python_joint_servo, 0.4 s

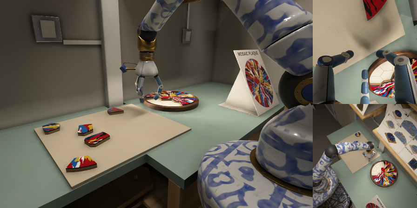R joints -1 36 -11 86 8 57 52, 581 -50 79, 1 1 -100, 44 -90 0, 62, tips 0 -39 146, 34 20 147, -34 19 146. Torso joints 522. Base. Camera 29 421 294, 68 -66 -32, -69 -72 1
arm.servo_j([-0.025, 0.635, -0.185, 1.508, 0.146, 0.999, 0.912])
arm.gripper.move(0.062)
arm.move_thumb(0.000, -0.039, 0.146)
arm.move_index(0.034, 0.020, 0.147)
arm.move_middle(-0.034, 0.019, 0.146)
torso.move(0.522)
base.move(0.000, 0.000, 0.000)

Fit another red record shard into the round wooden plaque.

arm.servo_j([-0.268, 0.557, -0.202, 1.646, 0.143, 0.949, 1.252])
arm.move_middle(-0.034, 0.020, 0.146)
